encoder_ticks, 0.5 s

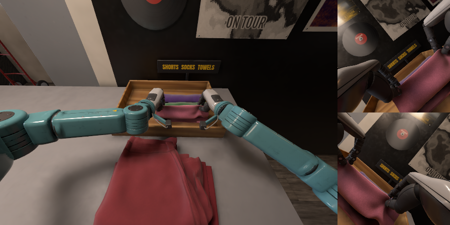R joints 53 38 -50 114 2 -59 60, 630 -141 919, 56 15 -82, 82 8 57, 3, tips 17 32 125, 22 50 126, 4 49 126. L joints 87 28 -93 105 2 -65 93, 634 30 921, 55 -18 -82, -81 12 -57, 0, tips 16 -33 123, 21 -47 125, 5 -45 124. Torso joints 226. Base. Head 0 43. Camera 185 0 1285, 73 0 -68, 0 -100 0
2650,2477,1479,3342,2076,1382,2727,3,17,32,125,22,50,126,4,49,126,3041,2365,993,3245,2076,1307,3102,0,16,-33,123,21,-47,125,5,-45,124,226,0,0,2048,2048,2536

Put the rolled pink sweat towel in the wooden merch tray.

2603,2449,1492,3277,1942,1491,2769,0,19,66,109,18,25,113,5,36,118,2988,2352,991,3182,1928,1352,3160,0,19,-63,111,18,-26,113,5,-37,119,226,0,0,2048,2048,2536
